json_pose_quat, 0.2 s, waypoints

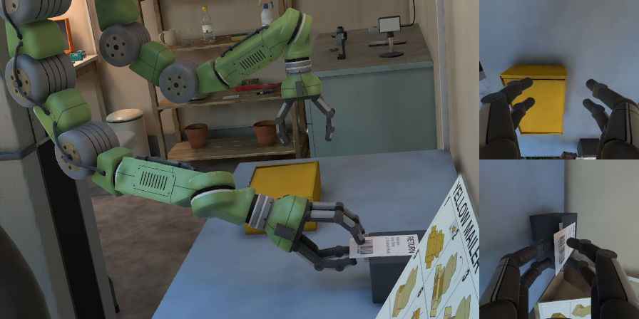R 644 -333 79, 90 4 -42, 42 2 91, 23, tips 18 -20 147, 18 20 146, -18 20 147, -18 -20 147. L 517 131 136, 3 -12 -99, 100 5 3, 83, tips 18 50 147, 18 -49 147, -18 -49 147, -18 49 147. Base. Camera 745 -1393 594, -24 92 -30, 97 21 -13
{"right": {"position": [0.644, -0.333, 0.079], "rotation": [0.370, 0.583, 0.610, 0.388], "gripper": 0.023, "thumb": [0.018, -0.020, 0.147], "index": [0.018, 0.020, 0.146], "middle": [-0.018, 0.020, 0.147], "ring": [-0.018, -0.020, 0.147]}, "left": {"position": [0.517, 0.131, 0.136], "rotation": [0.054, 0.687, 0.724, -0.033], "gripper": 0.083, "thumb": [0.018, 0.050, 0.147], "index": [0.018, -0.049, 0.147], "middle": [-0.018, -0.049, 0.147], "ring": [-0.018, 0.049, 0.147]}, "base": [0.000, 0.000, 0.000]}

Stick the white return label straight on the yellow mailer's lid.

{"right": {"position": [0.644, -0.333, 0.080], "gripper": 0.014, "thumb": [0.018, -0.014, 0.147], "index": [0.018, 0.015, 0.146], "middle": [-0.018, 0.015, 0.147], "ring": [-0.018, -0.015, 0.147]}, "left": {"gripper": 0.084, "thumb": [0.018, 0.049, 0.147], "index": [0.018, -0.050, 0.147], "middle": [-0.018, -0.050, 0.147], "ring": [-0.018, 0.050, 0.147]}}
